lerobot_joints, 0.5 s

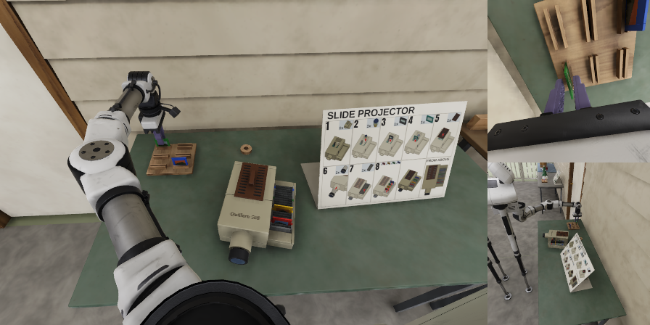R joints -27 91 98 43 -95 -85 -90, 932 77 59, 0 1 -100, -96 27 0, 17. Torso joints 630. Base. Camera 245 -24 620, 64 -20 -74, -30 -95 0
{"j1.pos": -27.4, "j2.pos": 90.5, "j3.pos": 97.6, "j4.pos": 42.9, "j5.pos": -95.3, "j6.pos": -85.1, "j7.pos": -89.8, "grip.pos": 15, "t1.pos": 629.6, "forward.pos": 0.0, "left.pos": 0.0, "turn_left.pos": 0.0}

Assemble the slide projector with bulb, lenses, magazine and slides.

{"j1.pos": -27.5, "j2.pos": 91.1, "j3.pos": 97.9, "j4.pos": 43.1, "j5.pos": -95.9, "j6.pos": -85.4, "j7.pos": -89.9, "grip.pos": 0, "t1.pos": 630.2, "forward.pos": 0.0, "left.pos": -0.2, "turn_left.pos": 0.0}
